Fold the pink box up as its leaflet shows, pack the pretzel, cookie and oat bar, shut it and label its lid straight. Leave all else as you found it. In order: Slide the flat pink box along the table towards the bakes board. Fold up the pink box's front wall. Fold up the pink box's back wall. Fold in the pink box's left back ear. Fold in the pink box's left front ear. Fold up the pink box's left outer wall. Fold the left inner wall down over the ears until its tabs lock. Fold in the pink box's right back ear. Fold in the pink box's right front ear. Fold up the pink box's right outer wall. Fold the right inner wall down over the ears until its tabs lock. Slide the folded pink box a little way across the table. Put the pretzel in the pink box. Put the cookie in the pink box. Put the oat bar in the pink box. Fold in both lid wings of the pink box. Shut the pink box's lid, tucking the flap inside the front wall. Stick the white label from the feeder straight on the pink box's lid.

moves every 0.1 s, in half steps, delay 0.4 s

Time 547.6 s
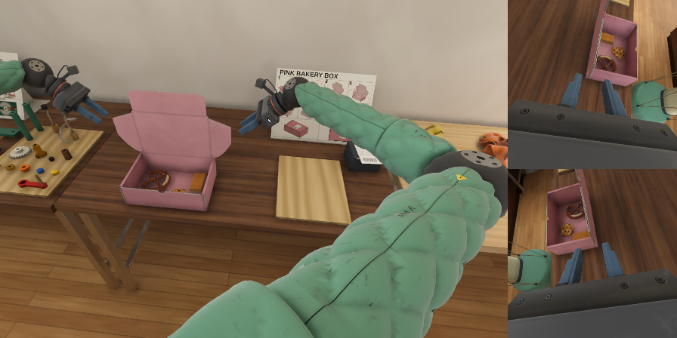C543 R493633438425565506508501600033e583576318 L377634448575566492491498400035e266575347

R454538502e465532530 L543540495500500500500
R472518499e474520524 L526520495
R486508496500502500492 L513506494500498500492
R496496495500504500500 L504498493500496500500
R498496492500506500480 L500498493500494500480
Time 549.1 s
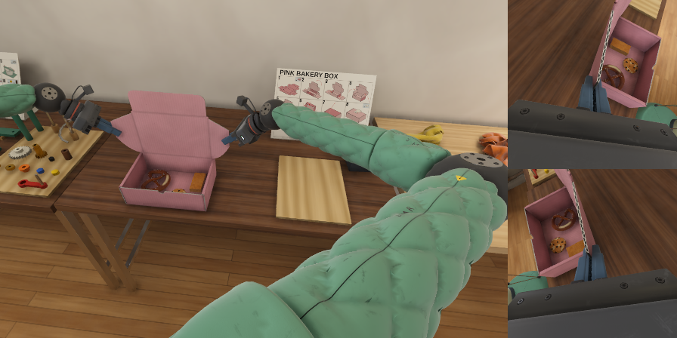C543 R479645435430566528538501592002e584576316 L390645443574566515522499402002e265576345

R492502486504526498500e491468515 L505500484503474502500e510478511
R493502484504524498500e496496507 L506500483502478501500
R490502485503522499500e496528502 L509502482503478499500
R490502485503522499500e499560495 L509502482504478500500
R487504483504526500500e500574488 L510502483503474499500
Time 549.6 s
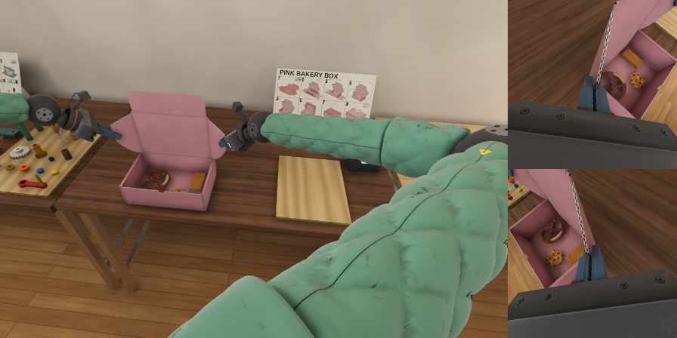C543 R477645431442565549564499577002e586562315 L391645439566565539550501413002e262562344

R485506482507532500500 L512506479507468497500
R484506483509534501500 L514506481508466498500
R483506485508534502500e482592496 L514504481508466495500e519592493
R483506485508534502500e476588502 L515504483508466495500e525588497
R482506487508534502500e470580507 L517504484508466495500
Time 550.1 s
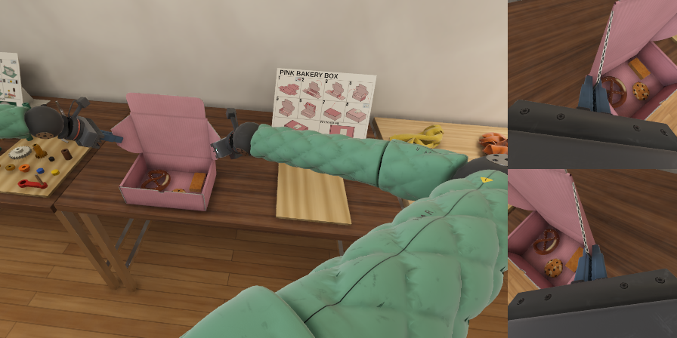C543 R475645427455562564580496559002e589571310 L393645435555563556569504428002e259572341

R483506490507534504500e466562517 L516504486508466495500
R483506490509534505500 L517504484509466494500
R482506491509534505500 L517506487509466494500
R482506491509536505500 L518504490507466492500
R482506491508534507500 L518504490507466492500
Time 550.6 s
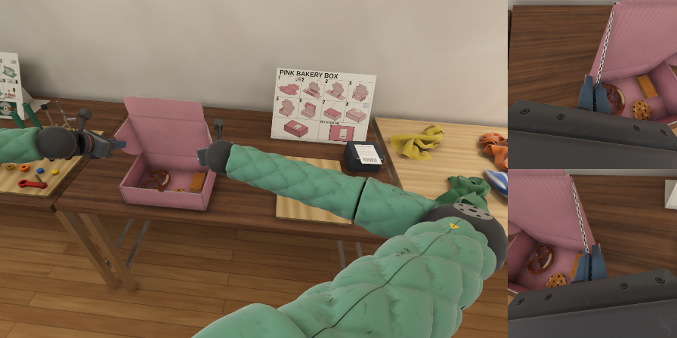C543 R470646424478556580595495529002e585594307 L396647430535556575589506455002e263595337

R481506493508534507500e447552529 L516504489507466492500e556552520
R485508491513528506500e454546521 L514508488512474491500e547546512
R488514488518520504500 L511512486520480494500e537546501
R494520482527510502500 L504518482526488495500e522546487
R496524479532504498500 L501522479533496496500e511544478
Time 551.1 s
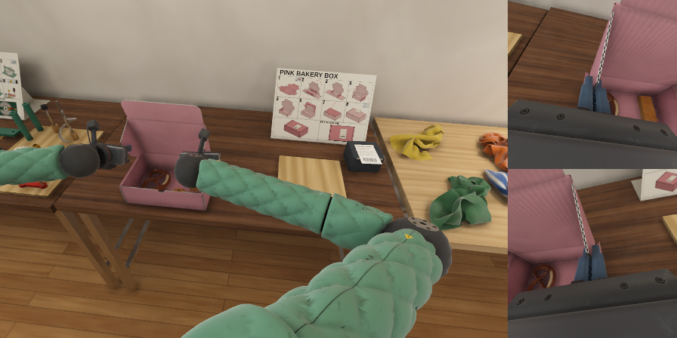C543 R466648421504548588600499496002e575610312 L401648427511548587599501487002e274611340

R497528477535502496500 L499526478536500499500e507544474
R498528480534502497500 L498526480536500499500e510540476
R500524484529496494500 L498524485531504500500e504526482
R506522487522492490500 L496520488525508506500
R508516491518490490500 L492514490521510508500
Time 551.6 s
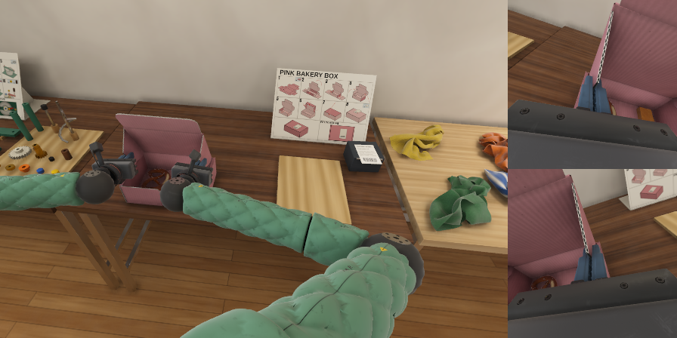C543 R463653418514526595599504484002e568622311 L402653423502526596600496499002e281623338

R508516491516488489500 L492514490518512509500
R504510493511492493500 L494508494513508506500
hold
hold
hold
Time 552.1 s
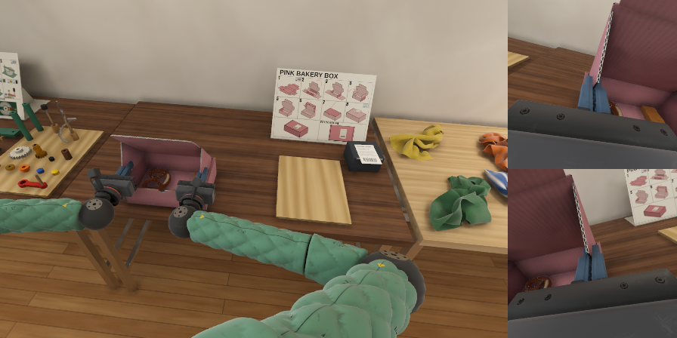C543 R464659415509502600600500491002e568628305 L401659420508502600600500492002e279628332

hold
hold
L501494498
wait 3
L501496498500500500518
hold
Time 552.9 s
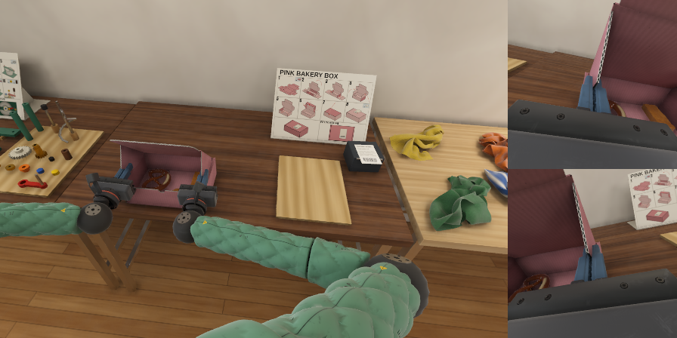C543 R465660414506498600600498493002e569628304 L401660420511498599599502489002e278628331

hold
hold
L498498480
L493500435e487506483
L491496396498502503500e473502472
L495486385491508511500e463490473
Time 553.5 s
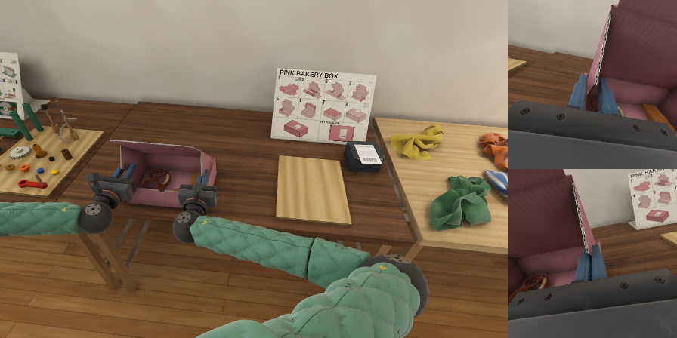C543 R464660414506498600600498494002e569628304 L401660420511498599599502489020e278628331

L505466400483516520500e459466487
L521432435476526532500e461432514
L532408466472532539508e469404540
L536400480471532541500e480400551
L535398484470532542516e491424539
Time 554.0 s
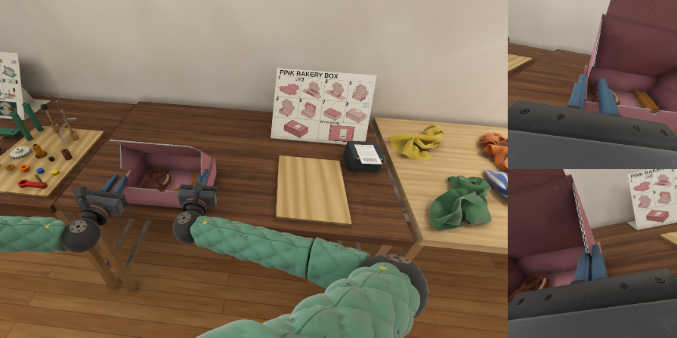C543 R464660414506498600600498494002e569628304 L399659402513502599599506487020e272628325

L534398486468532541500e498456527
L534400483469532540508e516476531
L534400486470532538500e535486542
L536406494469532540508e552488557
L546424521468534541500e575464581
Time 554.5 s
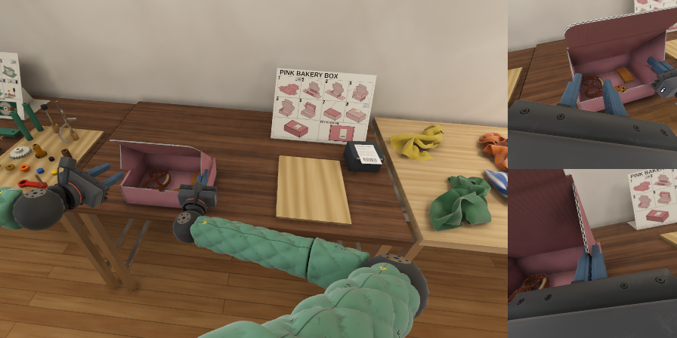C543 R464660414506498600600498494002e569628304 L406637391532534588585531457036e264607333

L554450549468534541508
L559472573470534542500
L557488584470532542508
L552502583468532541500
R499498497 L547514580468532541500
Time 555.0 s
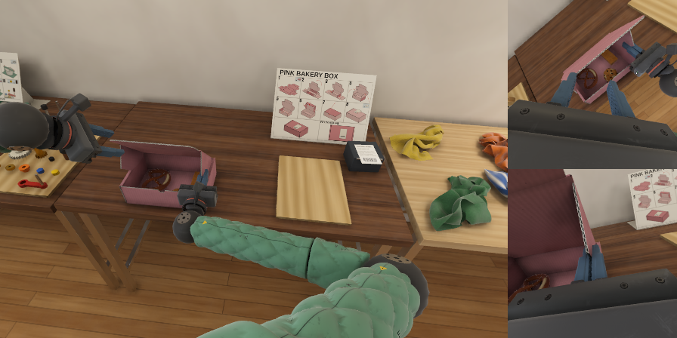C543 R464660414506498600600498494002e569628304 L416613391535570562552540425052e275600346

L528548562470532542500
L509576538472530539500
L497570501483518525500
L494546468
L493534458
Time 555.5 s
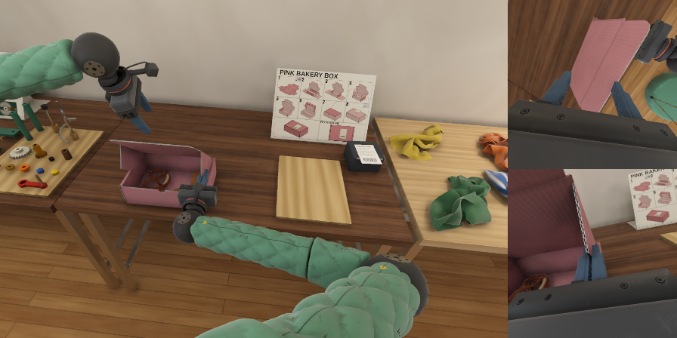C543 R464660414506498600600498494002e569628304 L431611413516595528511527404068e303583368

L495534466501500498500
L497540477
L497546486
L498548496e503522495
L496548502
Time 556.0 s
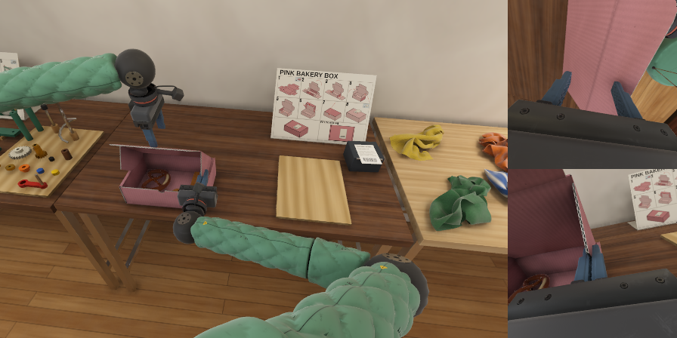C543 R464660414506497600600498494002e569628304 L433627413500599514492514401067e312585371

L497540510
L497538517502500501494
L496534521
L498530522504500500482
L497522520515500498500
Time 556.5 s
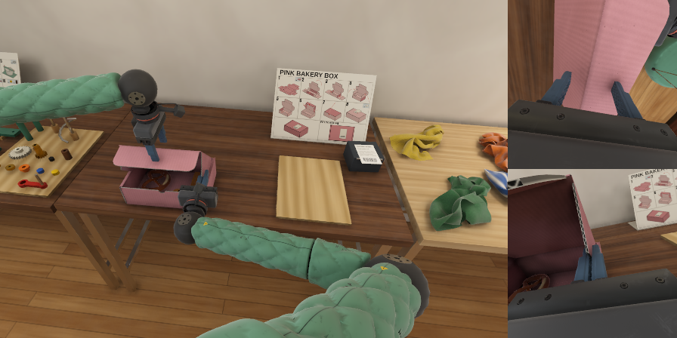C543 R465660414506497600600498494002e569628303 L433638411501599513492513401068e311590370

L497514512525500497488
L498506511532500498500
L499506509530500497500
L498504508520500498500
hold
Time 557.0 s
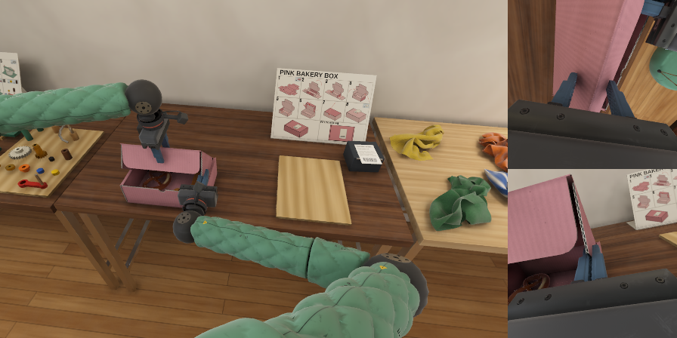C543 R465660414507498600600498493002e569628304 L433645416501599517492517402050e312593369

L498500503
L499500502501498498500
hold
R498498496500498500518 L497498501
hold
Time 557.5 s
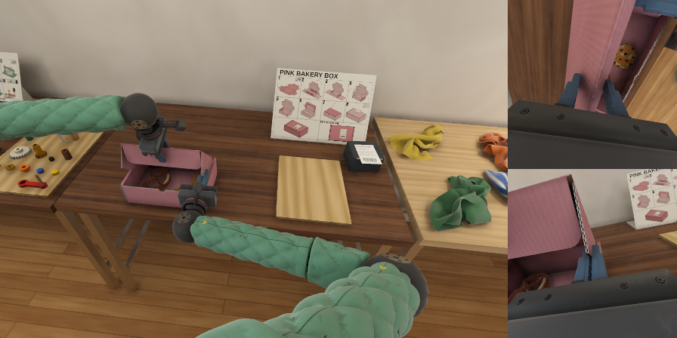C543 R465660414507499600600498493002e569628304 L433646418502593536492536407039e309594368

hold
hold
R498496492
R495496457e504502493
R494498421e512508477
